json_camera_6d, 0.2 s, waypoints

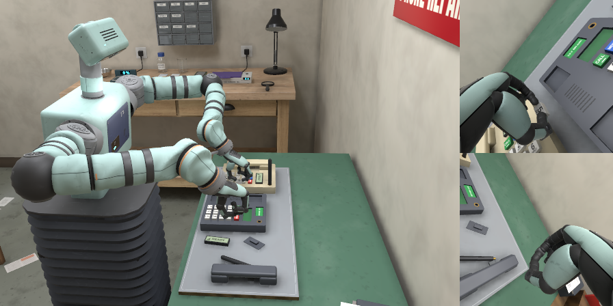R 11 151 942, 4 90 43, 94 -18 29, 0, tips 14 33 90, 16 42 91, 6 37 57. L 34 97 1372, 3 90 43, -98 -5 19, 8, tips 15 -24 91, 15 -52 91, 6 -37 54. Base. Camera 756, -3 -90 -43
{"right": {"position": [0.011, 0.151, 0.942], "rotation": [-0.336, -0.396, 0.855, 0.941, -0.177, 0.288], "gripper": 0.000, "thumb": [0.014, 0.033, 0.090], "index": [0.016, 0.042, 0.091], "middle": [0.006, 0.037, 0.057]}, "left": {"position": [0.034, 0.097, 1.372], "rotation": [-0.192, 0.426, -0.884, -0.981, -0.055, 0.186], "gripper": 0.008, "thumb": [0.015, -0.024, 0.091], "index": [0.015, -0.052, 0.091], "middle": [0.006, -0.037, 0.054]}, "base": [0.000, 0.000, 0.000]}

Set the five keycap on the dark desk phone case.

{"right": {"position": [0.011, 0.151, 0.942], "rotation": [-0.336, -0.395, 0.855, 0.941, -0.177, 0.288], "gripper": 0.000, "thumb": [0.015, 0.035, 0.089], "index": [0.017, 0.040, 0.090], "middle": [0.006, 0.037, 0.057]}, "left": {"position": [0.026, 0.118, 1.341], "rotation": [-0.050, 0.430, -0.901, -0.998, 0.011, 0.060], "gripper": 0.000, "thumb": [0.015, -0.030, 0.088], "index": [0.016, -0.045, 0.088], "middle": [0.006, -0.037, 0.054]}, "base": [0.000, 0.000, 0.000]}
